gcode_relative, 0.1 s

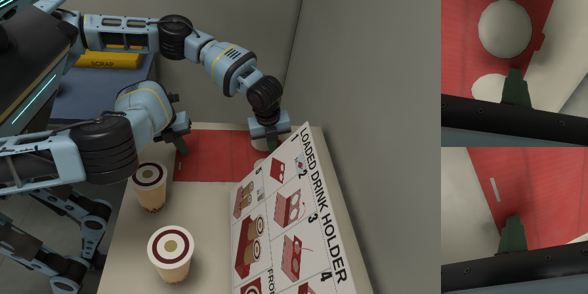R 444 155 16, 35 5 -93, 93 12 36, 0. L 708 189 32, 25 5 -97, 95 18 25, 0. Base. Camera 609 -489 702, -6 70 -71, 99 12 4

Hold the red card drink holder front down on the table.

T1 G91 G1 X-10.2 Y-0.6 Z-1.8
T2 G91 G1 X0.0 Y0.0 Z0.0 A0.0 B0.0 C0.0 S0.5
